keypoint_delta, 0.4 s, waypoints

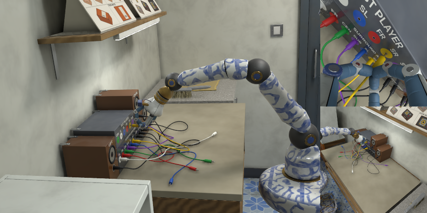R -135 551 1488, -64 75 14, -7 -24 97, 0, tips 0 -10 133, 5 2 130, -8 6 133. Base. Camera 687, -3 30 95, 100 8 0

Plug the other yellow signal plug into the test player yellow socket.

R495499500500499505501501497t500510493i490495493m512492489 B500500500
